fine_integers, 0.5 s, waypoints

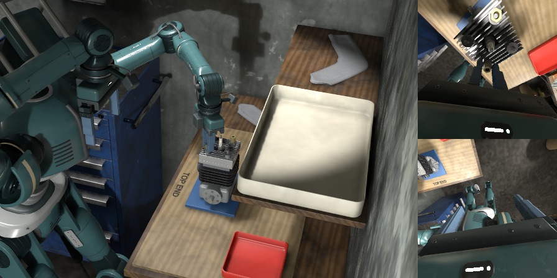R 311 -167 527, 0 0 -100, 0 -100 0, 110. L 442 223 220, 1 -1 -100, 65 -76 1, 22. Base. Camera 799 -1071 1240, -21 77 -60, 96 29 3
31072,-16660,52701,-31412,8,-8,11000,44227,22338,22045,29385,10791,29,2188,0,0,0

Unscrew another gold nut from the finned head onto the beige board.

31108,-16649,52708,-31414,7,-5,11000,44188,22294,22012,30839,-5830,108,2188,-2,-11,1
